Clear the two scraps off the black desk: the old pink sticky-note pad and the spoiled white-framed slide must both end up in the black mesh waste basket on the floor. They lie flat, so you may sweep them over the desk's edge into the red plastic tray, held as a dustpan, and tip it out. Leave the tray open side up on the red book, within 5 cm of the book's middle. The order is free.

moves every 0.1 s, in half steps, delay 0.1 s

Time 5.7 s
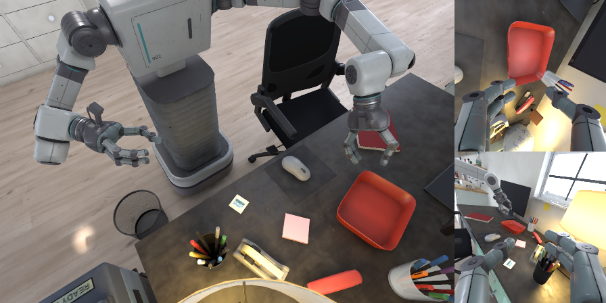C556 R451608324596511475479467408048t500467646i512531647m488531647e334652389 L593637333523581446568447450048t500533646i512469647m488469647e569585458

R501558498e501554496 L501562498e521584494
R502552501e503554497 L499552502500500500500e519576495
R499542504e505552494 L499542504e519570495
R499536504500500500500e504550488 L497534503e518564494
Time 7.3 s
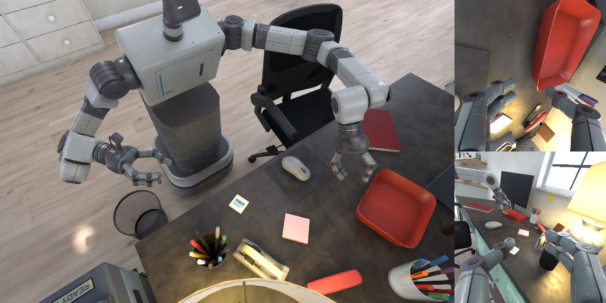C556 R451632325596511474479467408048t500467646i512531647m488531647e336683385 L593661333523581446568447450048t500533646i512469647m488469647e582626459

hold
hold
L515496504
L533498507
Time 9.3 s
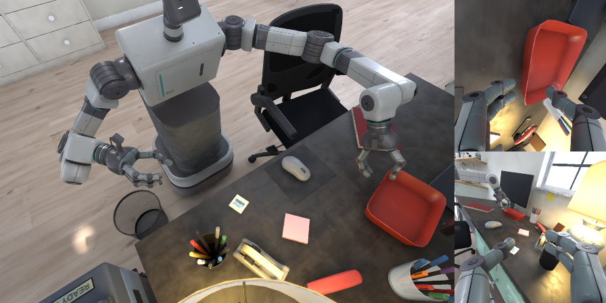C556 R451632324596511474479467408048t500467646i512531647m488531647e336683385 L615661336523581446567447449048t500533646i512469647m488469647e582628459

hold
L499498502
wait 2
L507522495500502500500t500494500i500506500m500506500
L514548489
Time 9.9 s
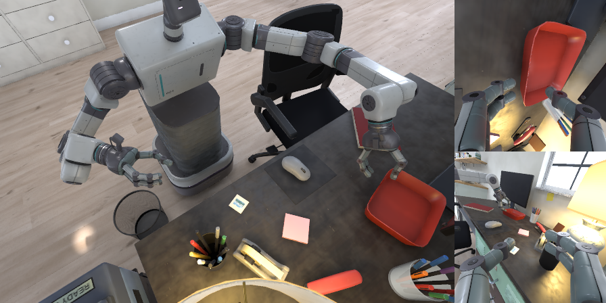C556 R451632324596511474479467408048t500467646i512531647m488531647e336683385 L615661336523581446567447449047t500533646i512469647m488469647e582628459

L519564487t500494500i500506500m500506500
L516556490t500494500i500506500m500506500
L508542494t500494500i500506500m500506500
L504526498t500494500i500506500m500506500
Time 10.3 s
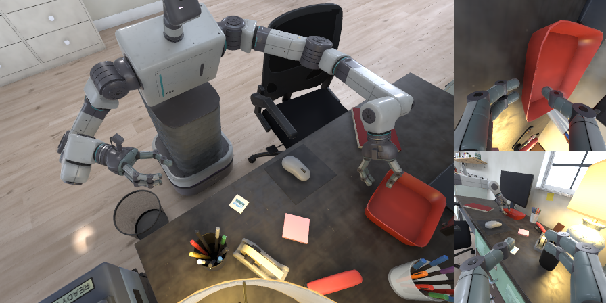C556 R451632324596511474479467408048t500467646i512531647m488531647e336683385 L619674333522581446567447448032t500525646i512476647m488476647e580633456

L500516500t500494500i500506500m500506500
L499506502t500494500i500506500m500506500
L497502503t500494500i500506500m500506500
L497500503t500494500i500506500m500506500
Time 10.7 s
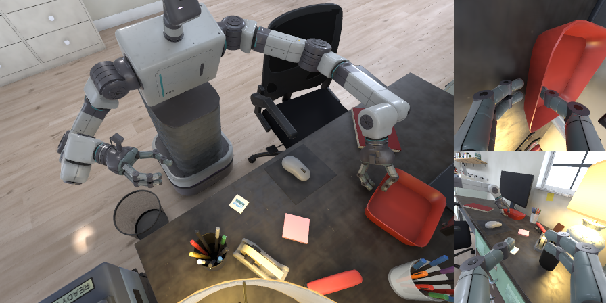C556 R451632324596511474479467408048t500467646i512531647m488531647e336683385 L619677333522581446567447448016t500517646i512484647m488484647e580634456

L499502502t500494500i500506500m500506500
L499502502t500497500i500506500m500506500
Lt500500499i500506499m500506499
Li500506499m500506499
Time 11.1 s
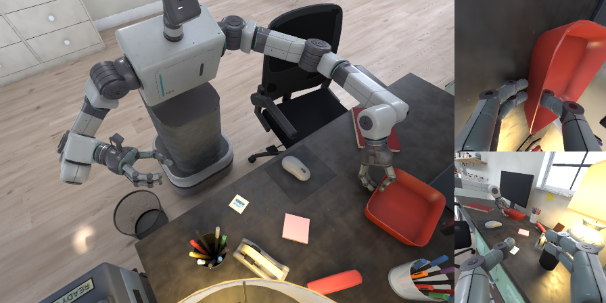C556 R451632324596511474479467408048t500467646i512531647m488531647e336683385 L619678333522581446567447448005t500513646i512491647m488491647e580634456

Lt500495498i500502499m500502499
L499494502t500487496i500506497m500506497
L499480502t500480491i500511494m500511494
L497462503t500478488i500516491m500516491
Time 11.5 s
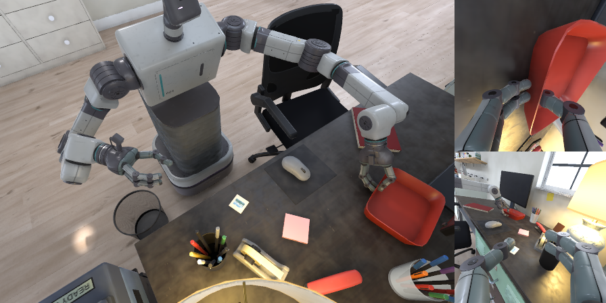C556 R451632324596511474479467408048t500467646i512531647m488531647e336683385 L619677333522581446567447448000t500510645i512493646m488494646e580634455

L491442505t500480489
L481430510t500479489i500517492m500516492
L464428519
L452438528
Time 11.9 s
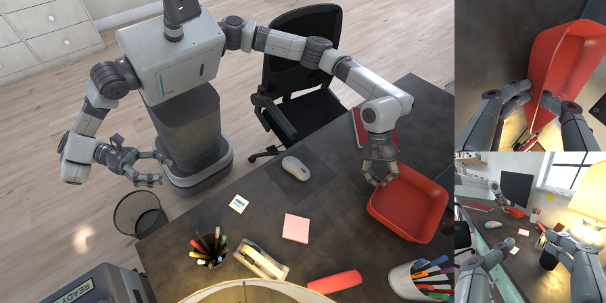C556 R451632324596511474479467408048t500467646i512531647m488531647e336683385 L615665334522581446567447448000t500509645i512494645m488494645e581630458

L450454526
L462468521
L477482512
hold
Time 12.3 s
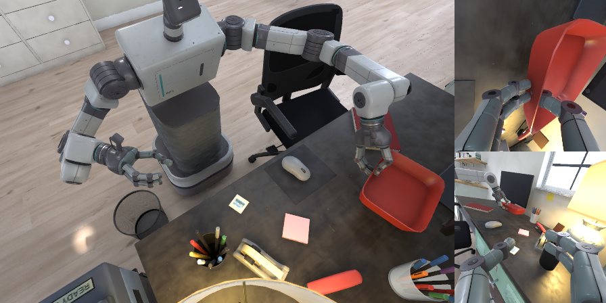C556 R451632324596511474479467408048t500467646i512531647m488531647e336683385 L608659338522581446567447448000t500509645i512494646m488494645e583627463

hold
hold
hold
L499496502498500499500
Rt500506500i500494500m500494500 L491496505
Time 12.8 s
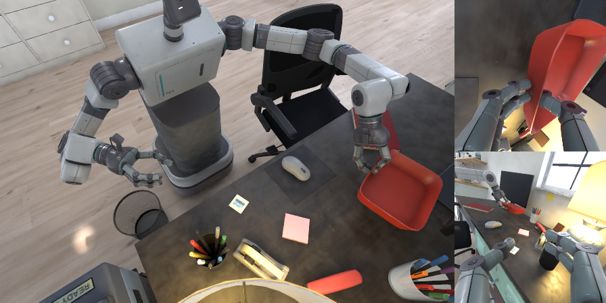C556 R451632324596511474479467408048t500467646i512531647m488531647e336683385 L608659338522581446567447448000t500509645i512494646m488494645e583627463

R500498503t500512500i500488500m500488500 L471496513498502499500
R502500501t500513500i500487500m500487500 L444494521
R503500503t500504499i500498499m500498499 L419494529498504499500e506496528
Rt500508497i500494498m500494498 L398494536498506499500e506494531
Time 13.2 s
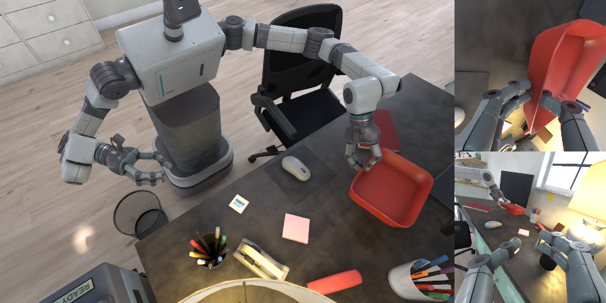C556 R452632324596511474479467408025t500478646i512520647m488520647e336683385 L597659342522581445566447447000t500509645i512494646m488494645e584627467

R500498503t500503500i500497500m500497500 L385494540498506499500
R500500503t500504499i500497499m500497499 L381496542498506499500
Rt500511497i500492498m500492498 L378494542
Rt500501501i500499501m500499501 L375494542499506502500
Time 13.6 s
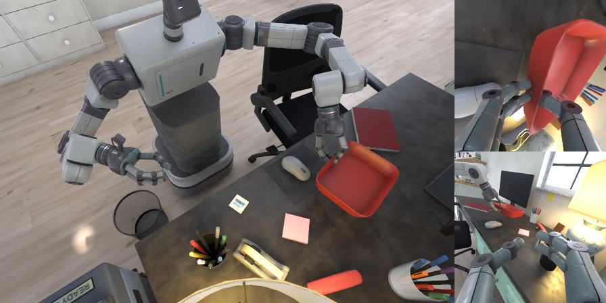C556 R452633324596511474479467408011t500487643i512515645m488515645e336683385 L570658351520580444563445445000t500509645i512494646m488494645e585626473

R499496502t500502500i500498500m500498500 L375494542499506502500
Rt500507497i500494498m500494498 L379496543500506500500e499492492
Rt500497501i500500501m500500501 L378494542498506499500e498490483
L378494542498506499500e496492471
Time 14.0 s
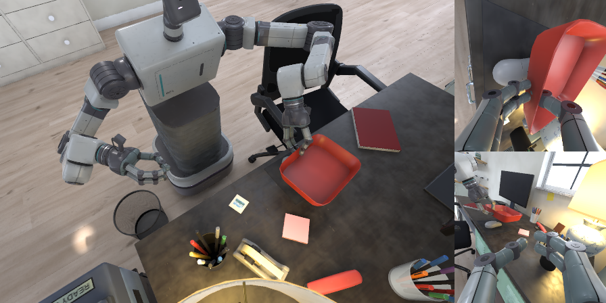C556 R452633324596511474479467408006t500489643i512512645m488512645e336683385 L548658358518580442561445443000t500509645i512494646m488494645e585625473

Ri500504502m500504502 L375496542500506500500e493494458
L378494542500506500500e491492451
L376494544498506499500e487490440
L376494544498506499500e482490431
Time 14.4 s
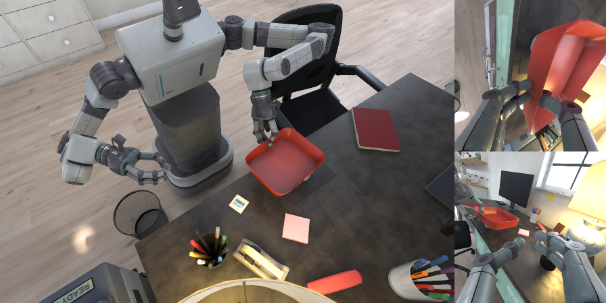C556 R452633324596511474479467408016t500483645i512516647m488516647e336683385 L520658368516579441558445441000t500509645i512494646m488494645e583623463

L378496542498506499500e475490417
L378494542498506499500t500479488m500515493e467490408
L376502544500506500500e456490399
R507500504500500503500 L380508539499506502500e446490399
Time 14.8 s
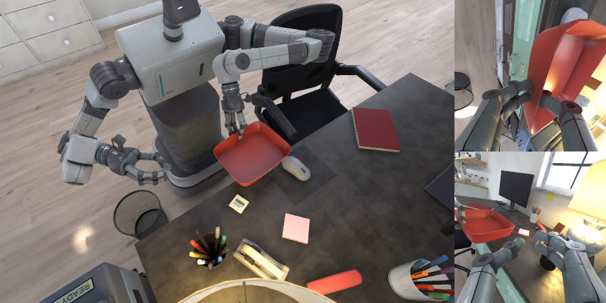C556 R452633324596511474479467408016t500483645i512516647m488516647e336683385 L498658375514579441556444439000t500509645i512494646m488494645e576620445

R520508504502502507500 L386524536498506499500e437498400
R544524503504504511500 L406538527498504499500e440510415
R571540504507506516500 L429546517e449518435
R587552504509506520500e501436408 L454550509499502502500e468524461
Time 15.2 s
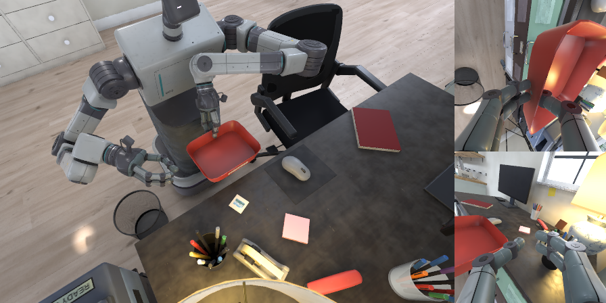C556 R463640324594521472479469407016t500483645i512516647m488516647e334676377 L477667380512579440554444437000t500509645i512494646m488494646e563621427

R586550503508508522500e511430401 L473544504
R578544502506508521500e526438405 L482540500
R574544501508508519500e551468415 L486540499498502499500
R578548499511510522500e588512424 L488546498
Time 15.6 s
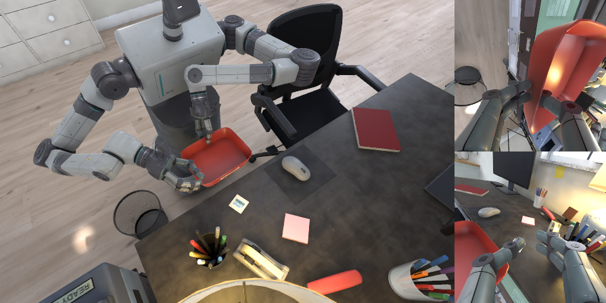C556 R479651324588535469478471407016t500483645i512516647m488516647e340665359 L473676380512579440553444437000t500509645i512494646m488494646e559625422

R587550498511510524500e620544435 L494548495
R599552496513512529500e650550439 L498552493
R607554492516516534500e669538445 L502556491
R605544482522522539500 L502556491
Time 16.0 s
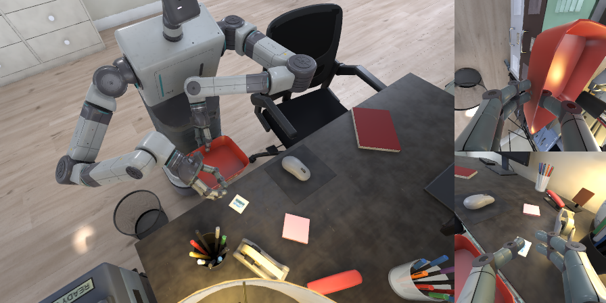C556 R499663321575556465474476406016t500483645i512516647m488516647e367673346 L472688378512579440554444437000t500509645i512494646m488494646e558631421

R594530473526526541500 L504546493
R567514469524526540500 L500526497
R542506470521522535500 L499508502
R522516476515516523500
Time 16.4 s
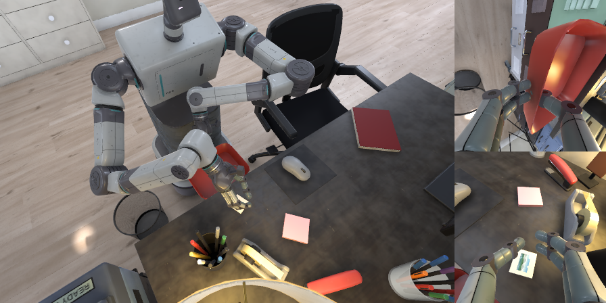C556 R511667314551579466464484408016t500483645i512516647m488516647e397668338 L473694377511579440554444437000t500509645i512494646m488494646e558634421

R511538486510512513500
R505548494505506507500
R503544500e501520511
R502536501e496522512
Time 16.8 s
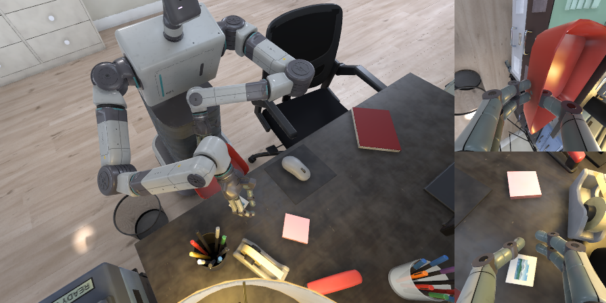C556 R512676313546582467461485409016t500483645i512516647m488516647e400669339 L473694377511579440554444437000t500509645i512494646m488494646e558634422

R500530503e497518510
R499516502
hold
hold
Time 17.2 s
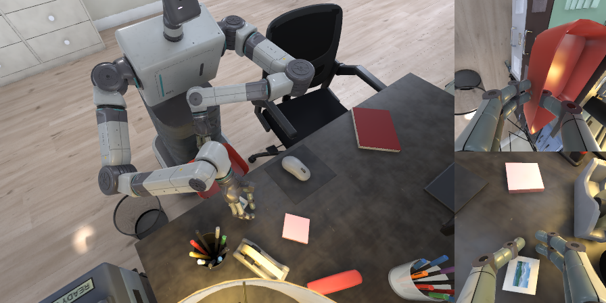C556 R512679313547581466461485409016t500483645i512516647m488516646e399671340 L472693377511579440554444437000t500509645i512494646m488494646e558634422

hold
L502496501
hold
R494504508
R482500519 L499496502
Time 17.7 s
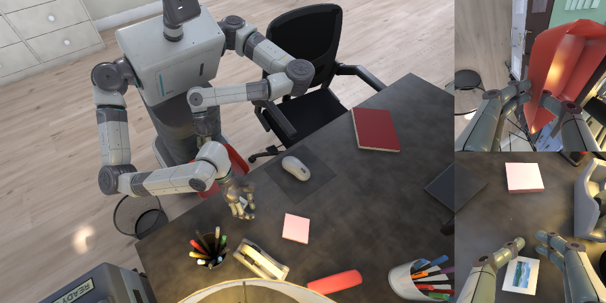C556 R512679313547581466461484409016t500483645i512516647m488516646e399671340 L473694377511579440554444437000t500509645i512494646m488494646e558635422

R469498532502502501500
R458498545
R454500553
R452500556e461514512
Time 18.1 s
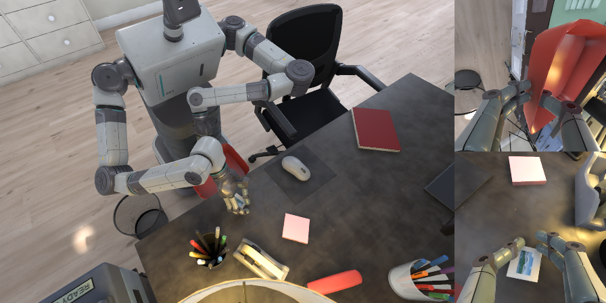C556 R504679321546582466460484410017t500483645i512516647m488517647e393672341 L473694377511579440554444437000t500509645i512494646m488494646e558635422

R452500556m500498500e464514512
R450500558e463512511
R454492556
R462476546
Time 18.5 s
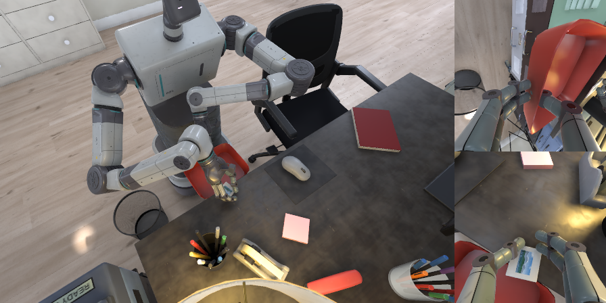C556 R496679331547582466460484410016t500483645i512516647m488517647e385674342 L473694377511579440554444437000t500509645i512494646m488494646e558635422

R484454526500502500500
R518434494500506500500e543468476
R556438463500512500500m500501500e571452467
R585466440501518498500
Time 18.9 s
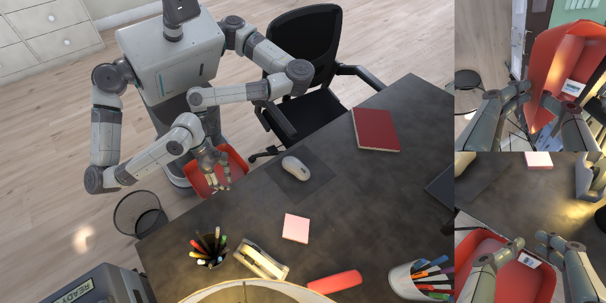C556 R495670333546582465458485411016t500483645i512516647m488515647e391668338 L473693377511579440554444437000t500509645i512494646m488494646e558634422

R602492426500522497500
R606504424498524496500e587462488
R609502421498524496500
R604502423498522496500e591454499
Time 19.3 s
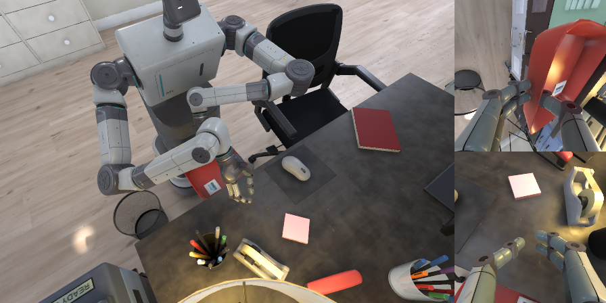C556 R516668317541581458444486418016t500483645i512516647m488516647e410660336 L473694377511579440554444437000t500509645i512494646m488494646e558634422

R605502425498522496500e593448506
R606504424497524495500e593430509
R603502424497522495500e595414513
R597502429499520494500e598414526
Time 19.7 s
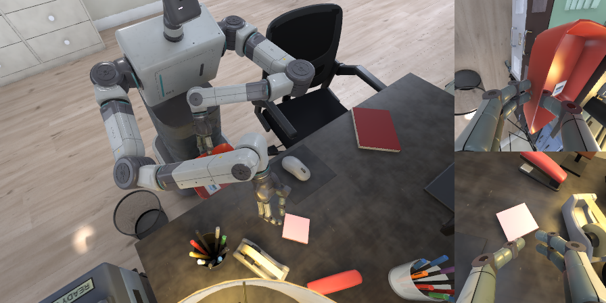C556 R540670299534580451430487430016t500483645i512516647m488516647e429646337 L473693377511579440554444437000t500509645i512494646m488494646e558634422

R582500438499518494500e596424540
R562500455498514496500e583444544
R540498470497510497500e561458539
R517500485
